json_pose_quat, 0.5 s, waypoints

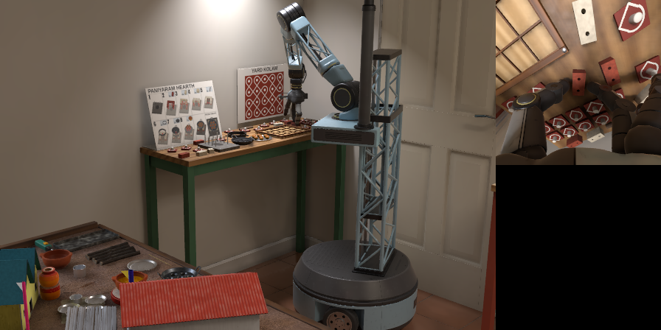R 473 -469 35, 1 -3 -100, 54 -84 3, 31, tips 0 -28 176, 30 124 157, 0 26 178, -30 124 157. Base. Camera -699 3164 770, 36 -90 -25, -93 -37 0
{"arm": {"position": [0.473, -0.469, 0.035], "rotation": [0.017, 0.959, 0.282, 0.002], "gripper": 0.031, "thumb": [0.000, -0.028, 0.176], "index": [0.030, 0.124, 0.157], "middle": [0.000, 0.026, 0.178], "ring": [-0.030, 0.124, 0.157]}, "base": [0.000, 0.000, 0.000]}

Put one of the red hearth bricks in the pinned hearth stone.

{"arm": {"position": [0.473, -0.469, 0.023], "rotation": [0.020, 0.959, 0.282, 0.007], "gripper": 0.018, "thumb": [0.000, -0.021, 0.176], "index": [0.030, 0.125, 0.157], "middle": [0.000, 0.018, 0.178], "ring": [-0.030, 0.125, 0.157]}}
